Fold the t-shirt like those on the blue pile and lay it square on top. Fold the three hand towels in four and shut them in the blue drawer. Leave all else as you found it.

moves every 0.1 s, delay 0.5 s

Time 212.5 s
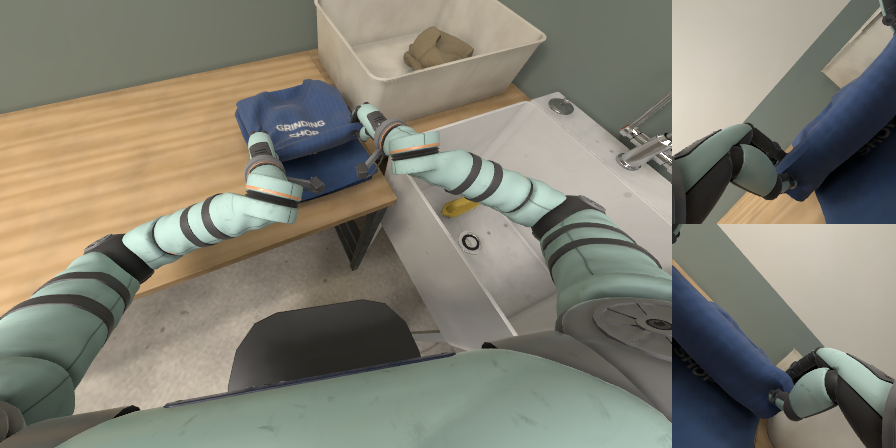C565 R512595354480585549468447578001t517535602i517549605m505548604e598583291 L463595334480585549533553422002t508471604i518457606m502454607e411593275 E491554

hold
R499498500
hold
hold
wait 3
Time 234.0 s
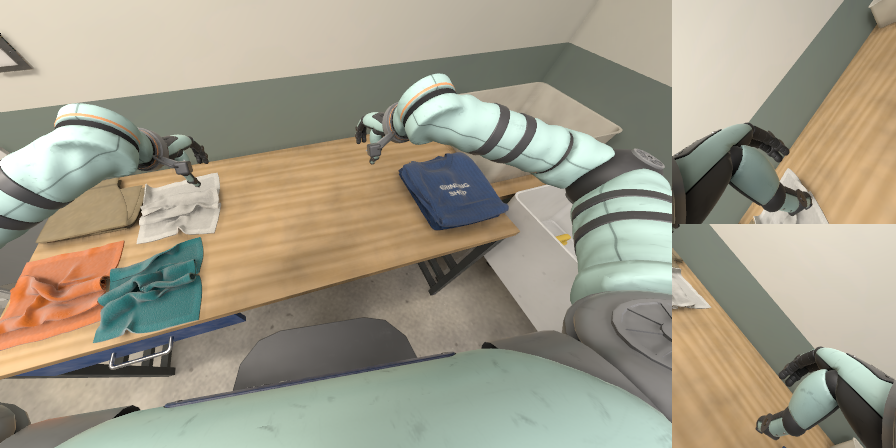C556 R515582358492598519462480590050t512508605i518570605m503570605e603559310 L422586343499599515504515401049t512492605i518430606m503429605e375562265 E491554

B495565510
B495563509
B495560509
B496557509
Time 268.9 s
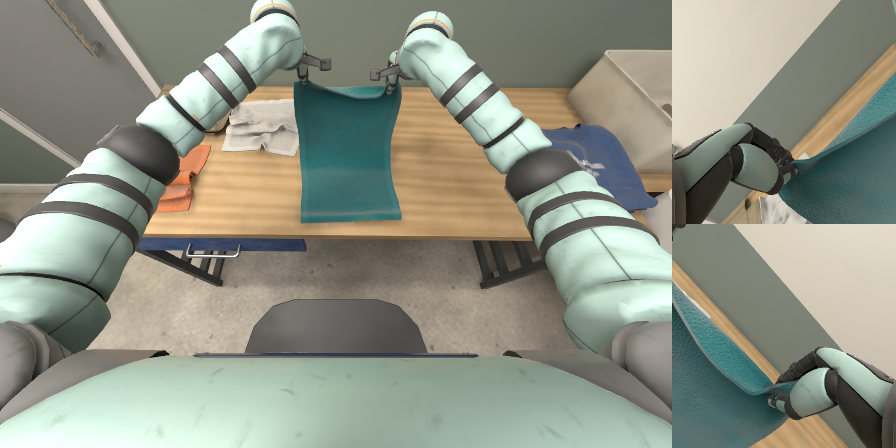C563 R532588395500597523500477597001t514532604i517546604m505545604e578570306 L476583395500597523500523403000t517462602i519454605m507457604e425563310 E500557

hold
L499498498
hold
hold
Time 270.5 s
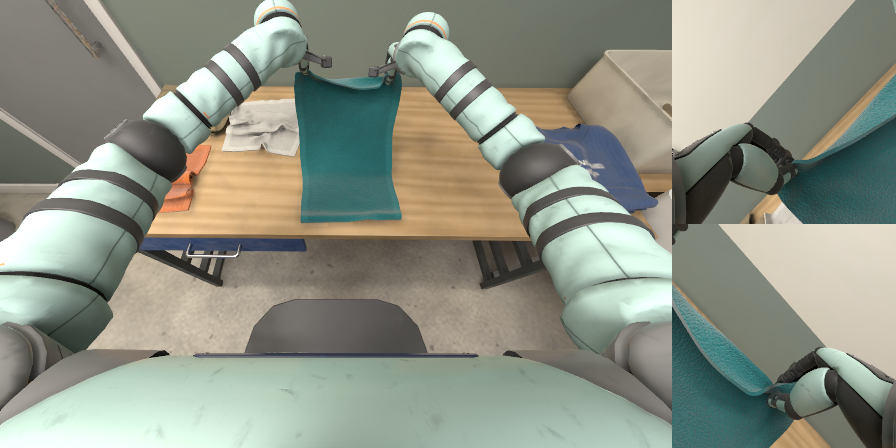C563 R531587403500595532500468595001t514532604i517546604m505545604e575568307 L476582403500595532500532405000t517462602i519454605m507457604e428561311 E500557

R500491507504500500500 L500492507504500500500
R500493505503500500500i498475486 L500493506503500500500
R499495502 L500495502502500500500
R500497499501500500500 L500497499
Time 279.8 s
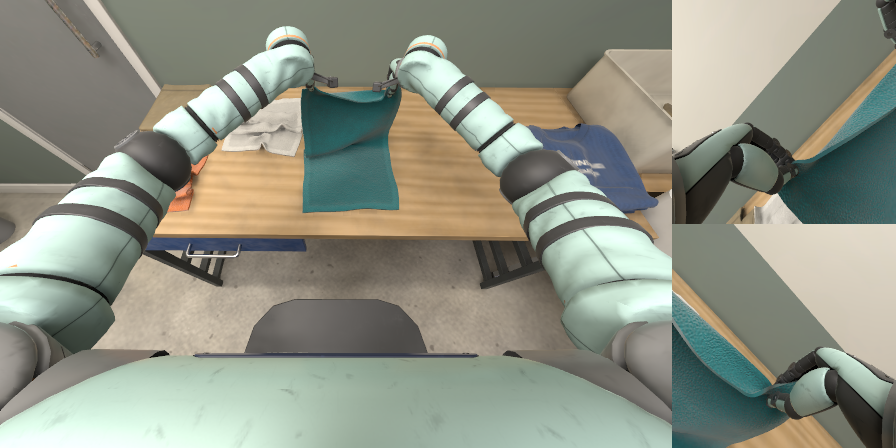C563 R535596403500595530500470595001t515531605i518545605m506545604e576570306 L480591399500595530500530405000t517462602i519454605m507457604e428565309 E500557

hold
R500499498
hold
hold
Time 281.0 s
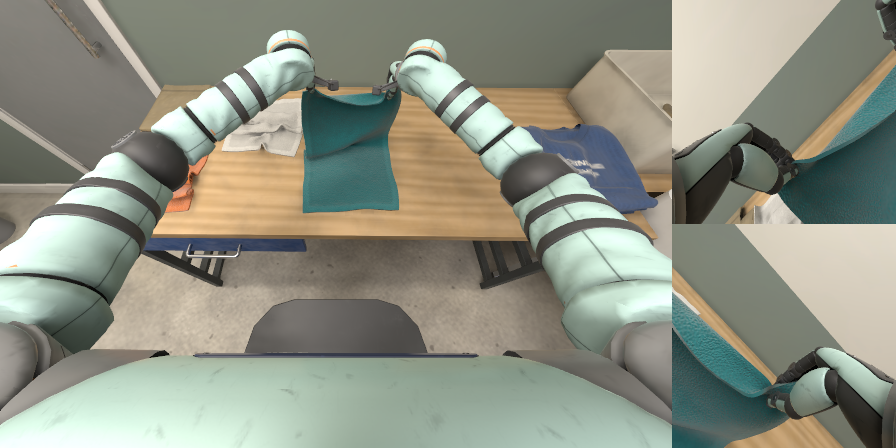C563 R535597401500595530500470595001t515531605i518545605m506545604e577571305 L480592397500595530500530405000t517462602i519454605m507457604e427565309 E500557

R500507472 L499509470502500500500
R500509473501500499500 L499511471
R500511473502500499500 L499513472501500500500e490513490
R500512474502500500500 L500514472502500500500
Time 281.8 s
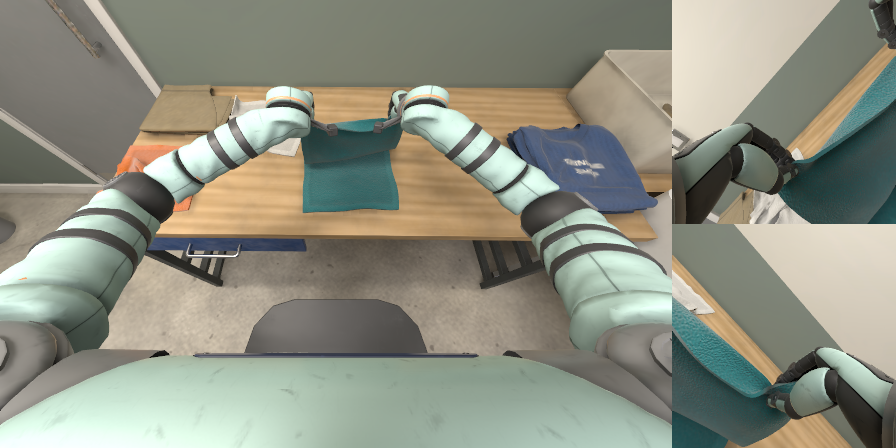C563 R535602381501594535500465594001t515532605i518545605m506545604e589582295 L480599375501594535500535406000t517462602i519454605m507457604e415578301 E500557

R500518478502500500500e506511485 L500521476502500501500e495513487
R500519479502500500500e506510485 L500521477502500500500e495512488
R500519480502500500500e504511484 L499521478502500500500e495513486
R500519480502500500500e503511484 L499521479502500500500e496513486
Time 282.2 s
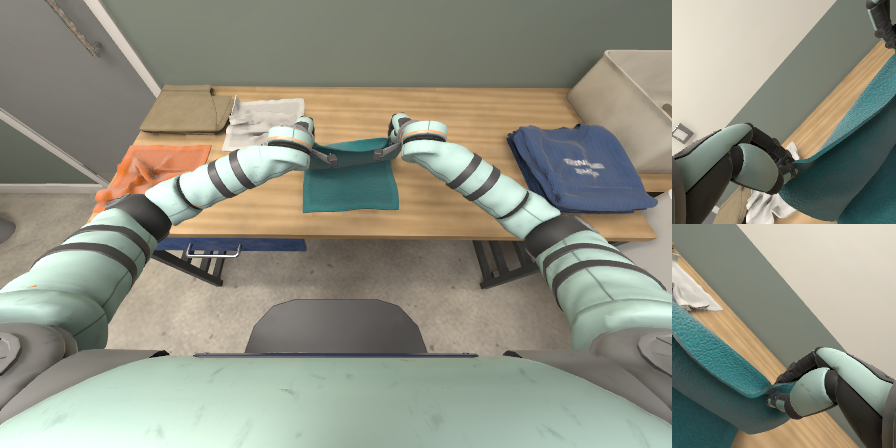C563 R535609370500593537500463593001t515532605i518545605m506545604e593589288 L480607363501593538500538407000t517462602i519454605m507457604e412586296 E500557

R500520481502500500500e502510484 L499521480502500500500e497512486
R499520483502500500500e501510485 L500521481502500500500e497511487
R500518484503500499500e501509486 L500521482502500500500e498510488
R500516486503500500500 L499518484503500500500
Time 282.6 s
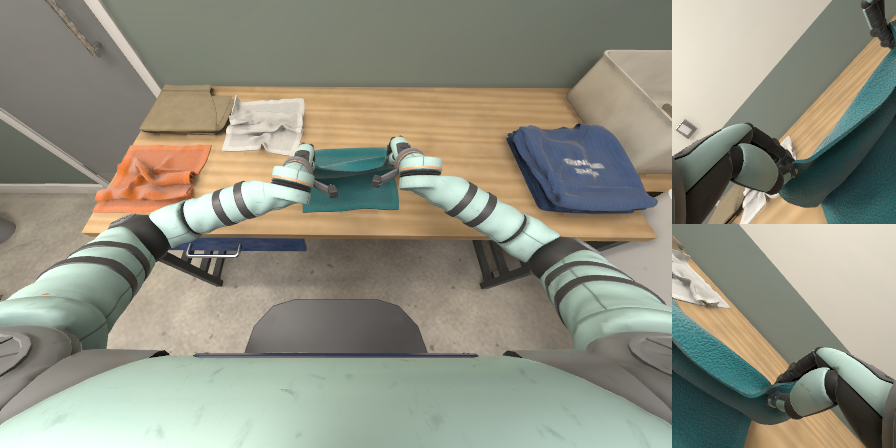C563 R535618361500591541500459591001t515532605i518545605m506545604e596594280 L480616353500591541500541409000t517462602i519454605m507457604e409592289 E500557

R500514489503500500500 L500515487503500500500
R500511491 L500512490502500500500
R500507494501500500500 L499508493
R500503496501500500500 L500504496501500500500
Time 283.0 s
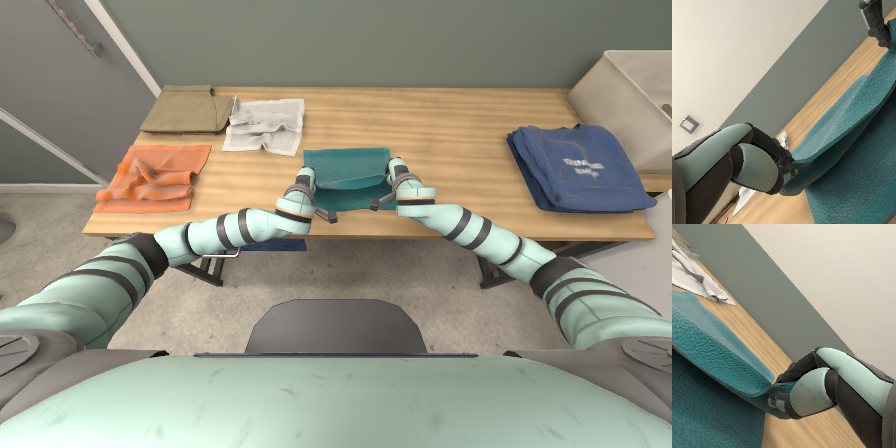C563 R535627353500590544500456590001t515532605i518545605m506545604e598599273 L480626345500590544500544410000t517462602i519454605m507457604e408598283 E500557

L500500498
hold
hold
hold
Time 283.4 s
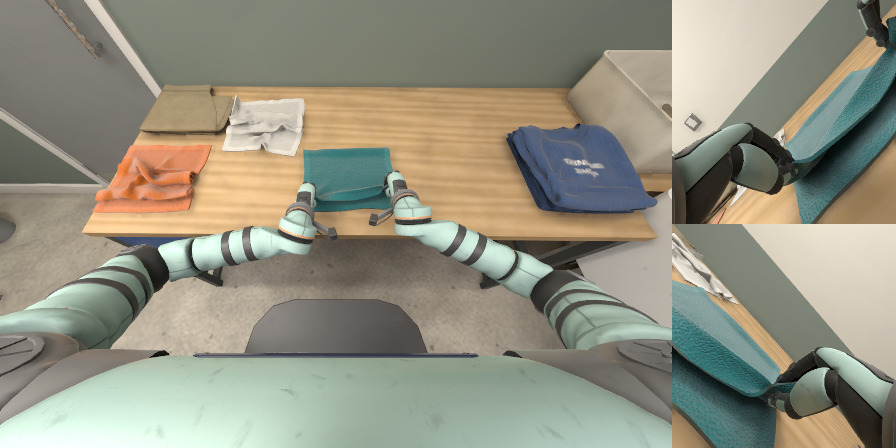C563 R535633349500588547500453588001t515532604i518546605m506545605e598603268 L480633340500588547500547412000t517462602i519454605m507457604e407602278 E500557

hold
hold
R500498500 L499498500
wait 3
R500501497 L499502497
R499505495 L499505495
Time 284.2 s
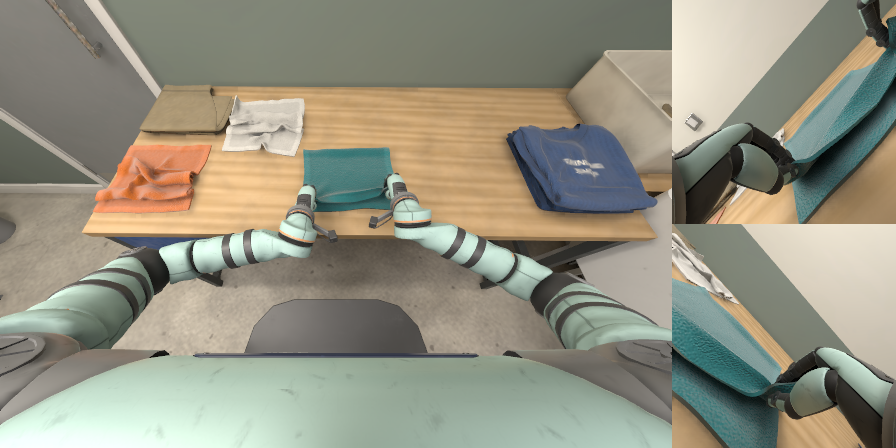C563 R535634349500588547500453588001t515532604i518546605m506545605e598603266 L480634339500588547500547412000t517462602i519454605m507457604e407602278 E500557

R499507494 L500507494
R500507494 L500508493
R500506494 L500507494501500500500e500501499
R500505495 L500505495
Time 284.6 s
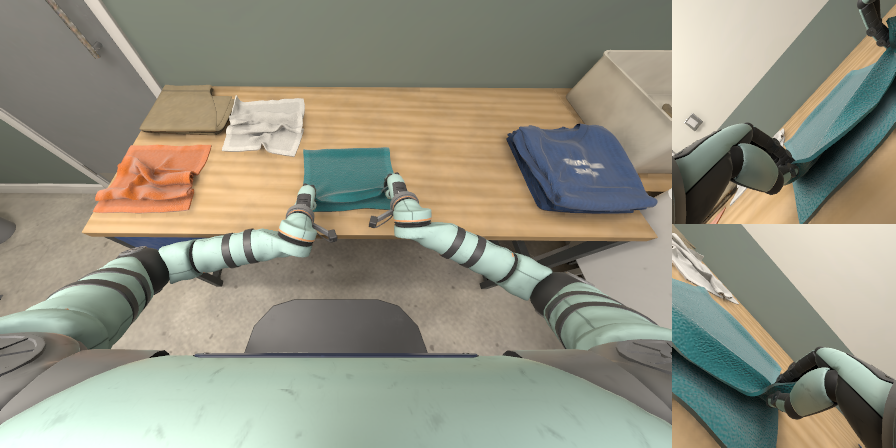C563 R535634349500588548500452588001t515532604i518546605m506545605e598603267 L480634340500588547500547412000t517462602i519454605m507457604e407602278 E500557

R500502497501500500500 L500502497
hold
L499499499
R500499499
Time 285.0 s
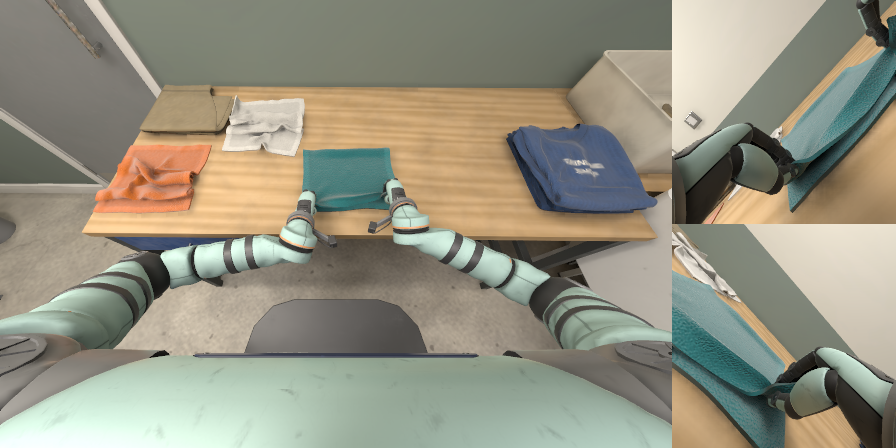C563 R535638347500588547500453588001t515532604i518546605m506545605e598604265 L480638337500588548500548412000t517462602i519454605m507457604e407604276 E500557

hold
Rt504538476 Lt502470481i497525486
Rt502531483i498481490m498491495 Lt500477487i497519490m498507496
Rt499513495i499493497m498497498 Lt497494498i499507497m497500499
Rt498497499i500505500m498506500 Lt496509502i500496500m498492501
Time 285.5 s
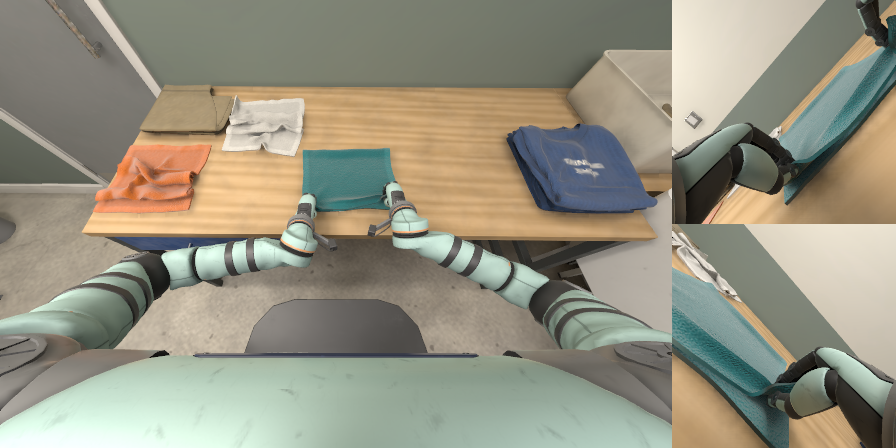C563 R535639346500588548500452588001t515532604i518546605m506545605e598605263 L479639336500588548500548412000t517462602i519454605m507457604e407604276 E500557

R501498499t498495500i500506501m498507501 Lt495512502i498494500m498491501
Rt498495500i500507501m498507501 L500498499t495513503i498495500m499490502
R500498499500501501500i500504500 Lt498508501
Ri500501500m500501500 Lt500502501i500499500m500499501
R499498499500500500500t500498500i500502500m501501500 Lt501501500i500498500m500499500
Rt500497500i500503500m501503500 Lt501502500i500497500m500498500
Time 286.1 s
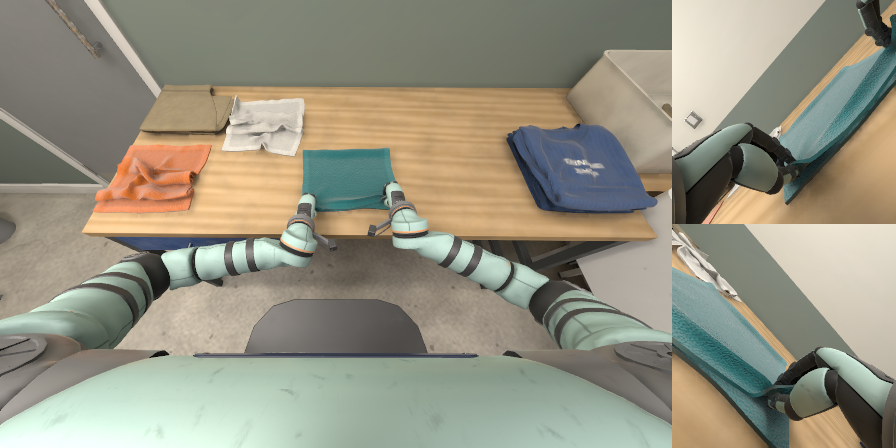C563 R535639346500588548500452588005t514530604i518548605m504548604e597605263 L479639336500588548500548412000t515465603i519451606m504454604e407604276 E500557

Li500497500
Rm500502500
hold
hold
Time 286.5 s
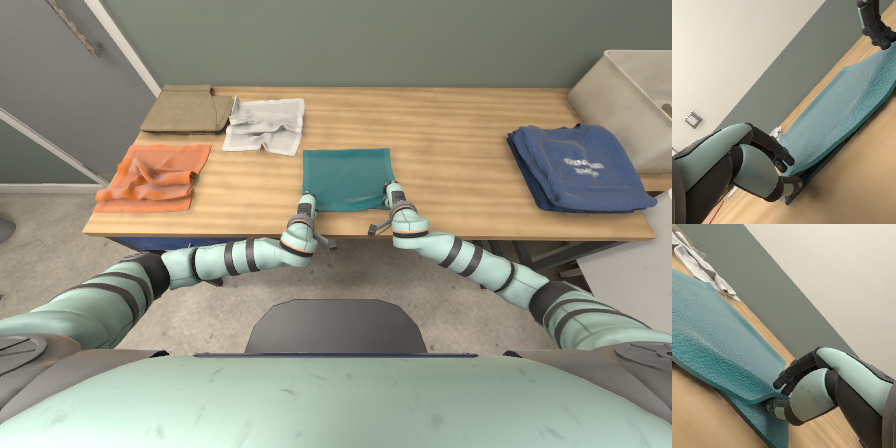C563 R535639346500588548501452588014t512526604i518553605m503553605e597605263 L479639336500588548500548412015t512475605i517448605m503447606e407604276 E500557

Rt500497500i500502500m500502500 Lt500502500i500498500m500498500
Rt500496500i500504500m500504500 Lt500504500i500496500m500496500
hold
L500498499
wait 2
Rt501497500i500502500m500502500 Lt500502500i500499500m500499500
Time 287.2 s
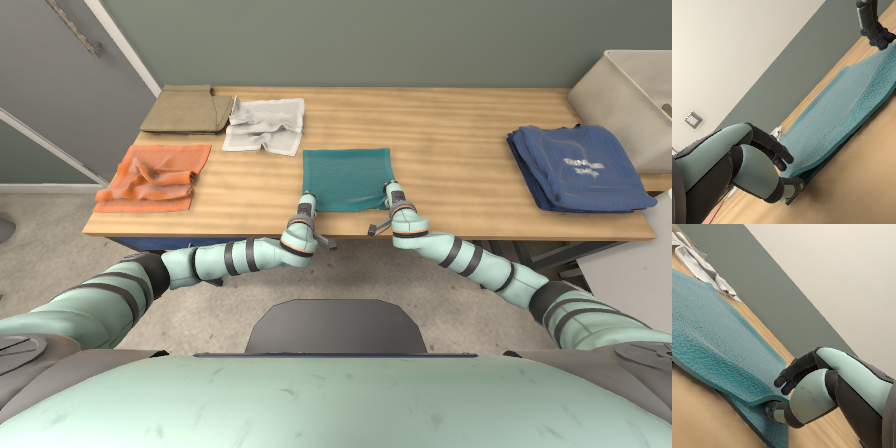C563 R535639346500588548501452588020t512523604i518556605m504556605e597605263 L480639336500588548500548412020t513477605i517444605m503444606e407604276 E500557

R501498499t501495500i500504500m500504500 Lt500504500i500496500m500496500
Re502497503
hold
Rt500499500
hold
Rt500498500i500502500m500502500 Lt500502500i500499500m500499500
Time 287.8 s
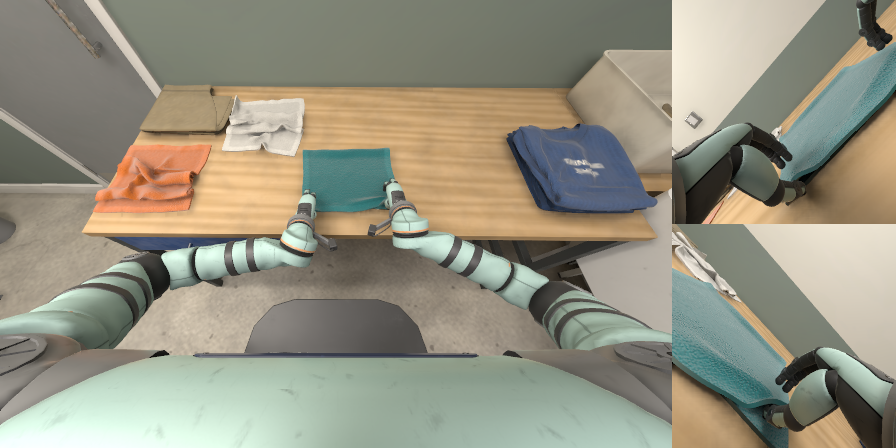C563 R535639346500588548501452588029t513519604i518560605m504560606e597605263 L480639336500588548500548412028t513481605i517440605m503440606e407604276 E500557

Lt500503500i500498500m500498500
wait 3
Rt500499500
hold
hold
R500495493499500500500t500499500i500501500m500501500 L499494494499500500500i500499500
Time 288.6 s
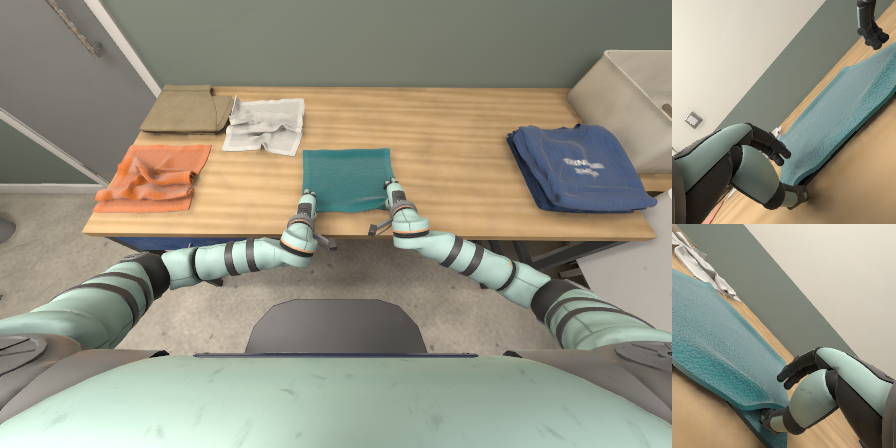C563 R535639346500588548501452588038t513514604i518565605m504565606e598605264 L480639336500588548500548412039t513487605i518435605m503435606e407604276 E500557

R500491486497500500500t500498500 L499490489497500500500t500501500m500499500
R501487481496500500500 L498486486496500500500
R503483480495500500500t500498500i500502500m500501500 L496483486496500500500t500502500i500498500m500498500
R506480484495500500500 L494480489495499500500e495498498
R509477489495500499500t500498500m500502500 L492479492495499501500
R512475493495500499500t500499500e512488503 L491478495495500500500
R513474496495500500500t500498500i500501500e514486505 L490477497495500500500t500501500i500499500m500498500
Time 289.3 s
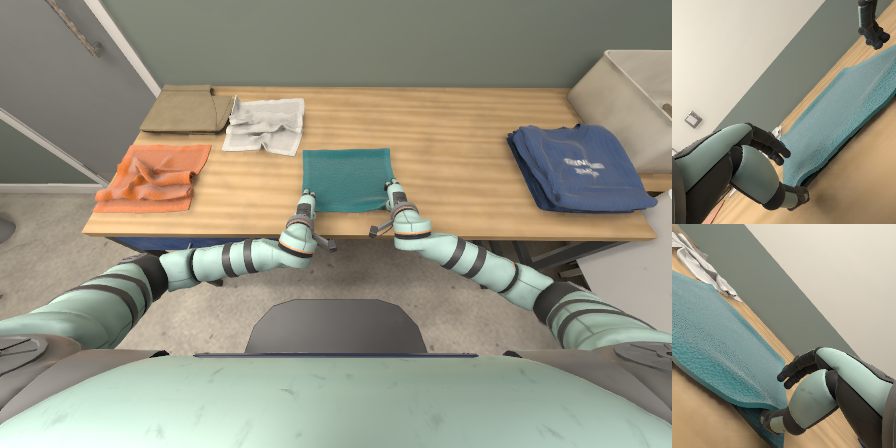C563 R535637343500589546501454589040t513513604i518566605m504566606e599605262 L479637334500589546500546411040t513487605i518434605m503435606e406604274 E500557

R515472498495500500500t500499500e513485506 L489475499496500500500
R516472500495500500500t500499500i500501500m500501500 L489475501496500500500t500501500i500499500
R514475501496500500500 L490478502496500500500i500499500
R511481501497500500500 L492484501497500501500
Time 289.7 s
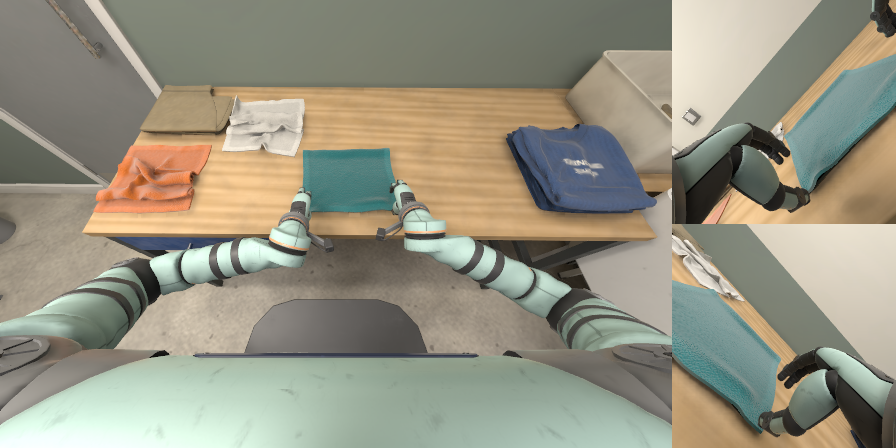C563 R538629336500592539500461592043t513512604i518567605m503567606e603603260 L477629329500592539500539408043t512489605i518433605m503433606e404604273 E500557

R506489500 L495490500
hold
R500498500
hold
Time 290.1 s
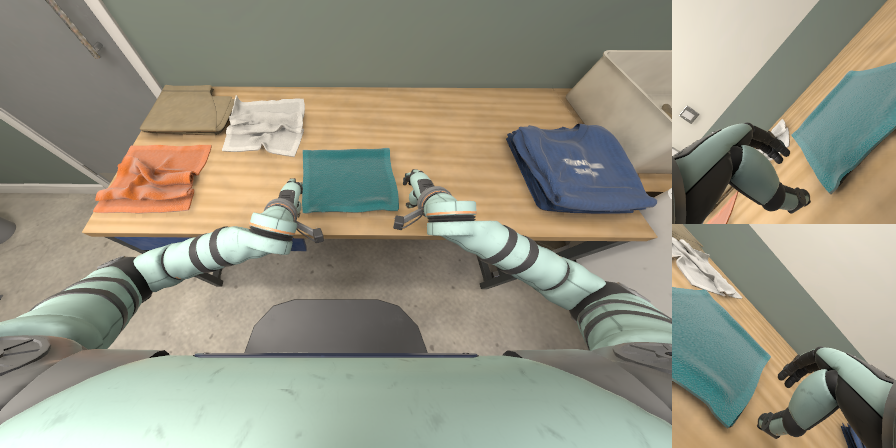C563 R544617335500595532500468595045t513510604i518568605m503568606e609596262 L472619329500595533500533405045t512489605i518432605m503431606e401602273 E500557

B501499500
B509496500
R500499499 B522490499
L502501503499500500500 B535484498
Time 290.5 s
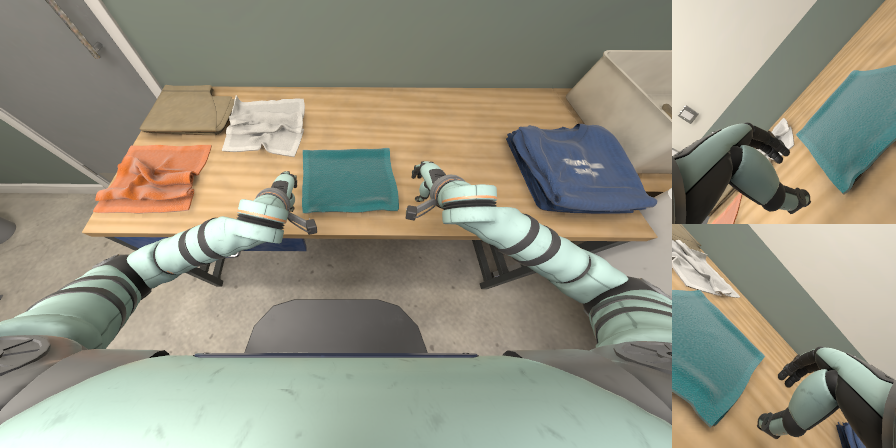C563 R548613335500596529500471596046t513510604i518568605m503569606e611593263 L470615329499595530500530405045t512490605i518431605m503431606e401601274 E500557

B543481498
L503501506 B544481498
B538483499
B526488499
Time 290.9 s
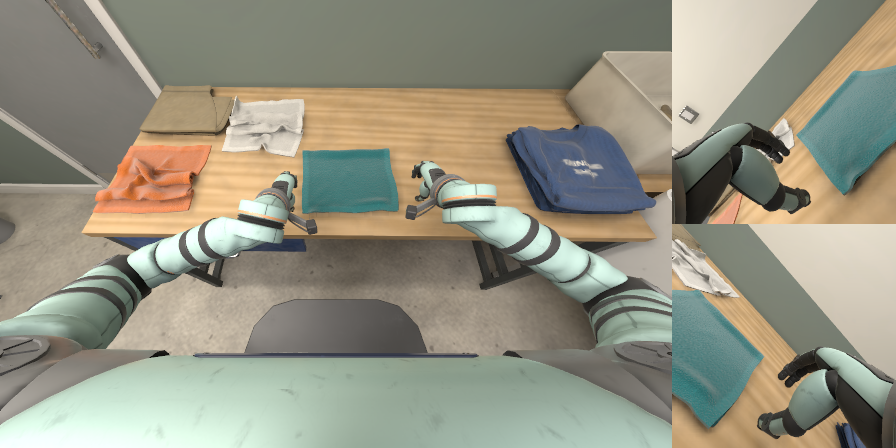C563 R548612336500595530500470595046t513510604i518568605m503569606e612593265 L470615330500595530500530405045t512490605i518431605m503431606e402602276 E500557

B511495499
hold
hold
hold
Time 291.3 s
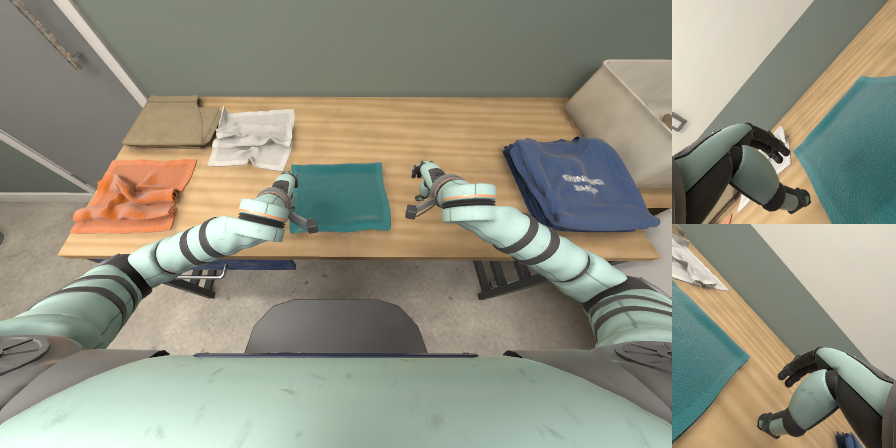C563 R547613335500596529500471596046t513510604i518568605m503569606e610593262 L470615329499596529500529404045t512490605i518431605m503431606e401601273 E500557

hold
hold
hold
hold
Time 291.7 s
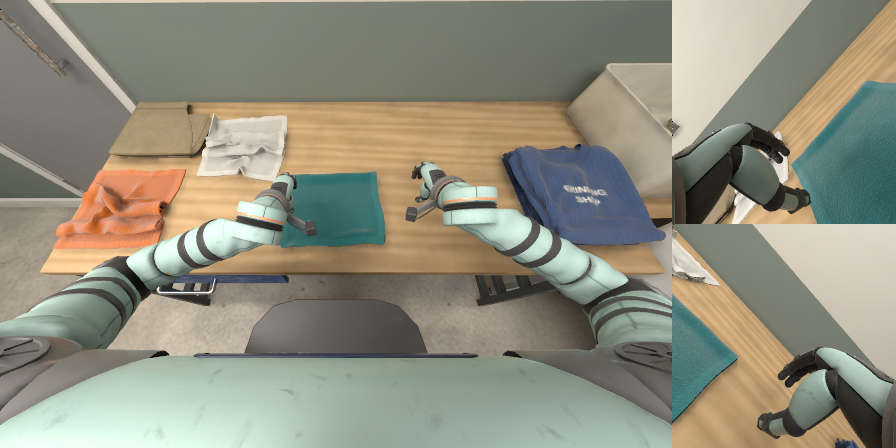C563 R547612334500596529500471596046t513510604i518568605m503569606e610593261 L470615328499596529500529404045t512490605i518431605m503431606e400602272 E500557

hold
hold
hold
R500498500 L500498500
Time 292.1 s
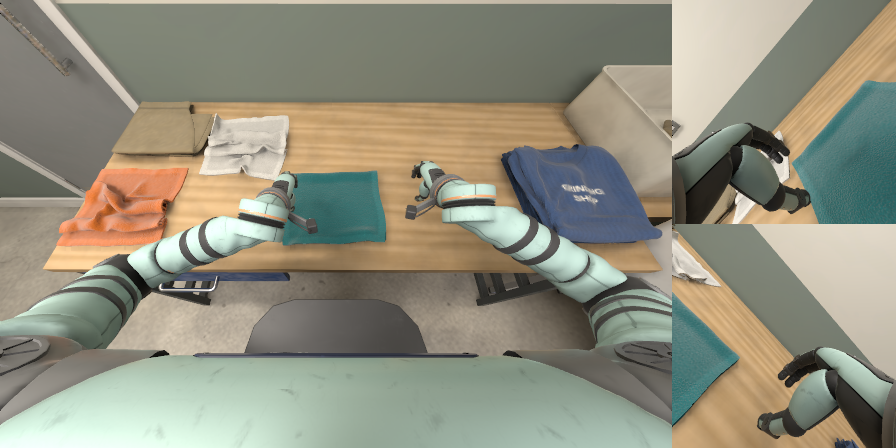C563 R547613335500596529500471596046t513510604i518568605m503569606e611593263 L470615329500596529500529404045t512490605i518431605m503431606e401601274 E500557

Re500505504 Le502508503
Re501511507 Le505516505
Re501514510 Le507521507
R499496500e500514511 Le509522508
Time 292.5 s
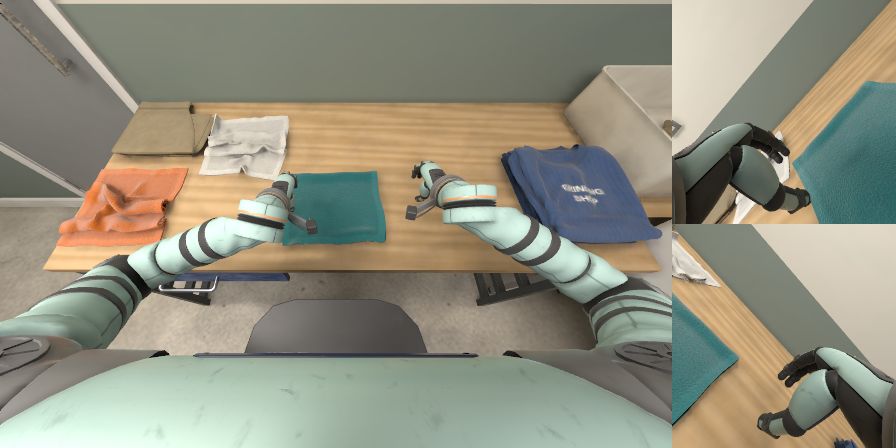C563 R548612335500596529500471596046t513510604i518568605m503569606e611593263 L470615329500596530500530404045t512490605i518431605m503431606e401602274 E500557

Re500515512 Le511524508
Re500515512 Le512525508
R500499499e500514511 Le512523507
Re500510509 L500498499e511519505
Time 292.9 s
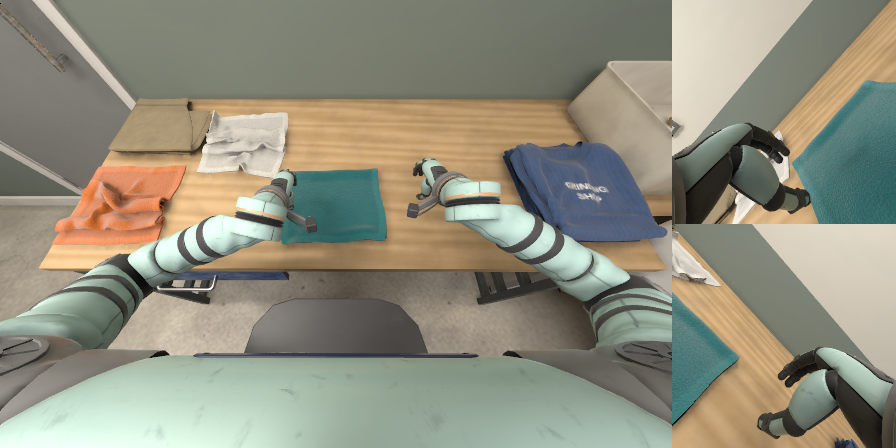C563 R548610334500596529500471596046t513510604i518568605m503569606e611592263 L470612328500596529500529404045t512490605i518431605m503431606e402602274 E500557

L500499499e508512504
Le503505502
hold
hold
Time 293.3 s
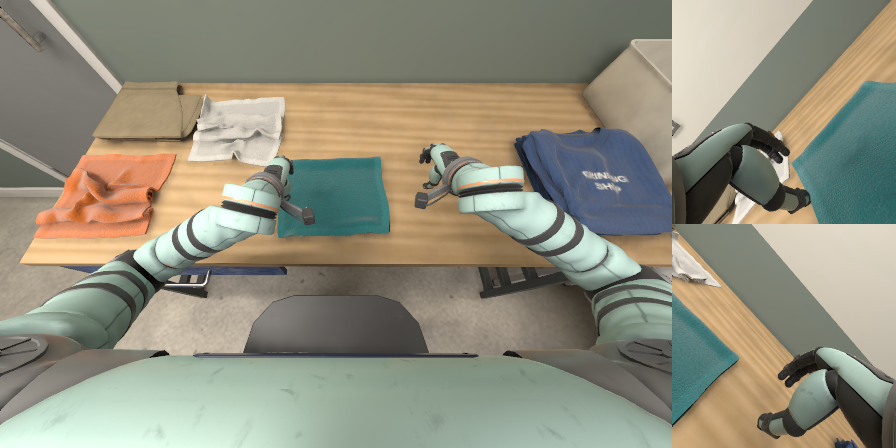C565 R548601330500596529500471596046t513510604i518568605m503569606e611590264 L470603324500596529500529404045t512490605i518431605m503431606e406603272 E500557

hold
hold
R499500498500498500500 L502499502500502500500
R498500496500495499500 L504499504499505501500
